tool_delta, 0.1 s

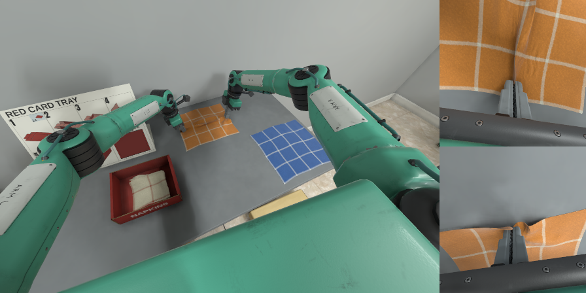R 37 640 690, -24 96 -11, 41 -1 -91, 2. L -182 640 593, 24 97 10, 42 0 -91, 2. Base. Head -19 53. Camera 1518, 0 80 60, 100 0 0

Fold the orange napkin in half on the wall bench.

R497501490500500500501 L503500490500500500503 B500500500 E499500
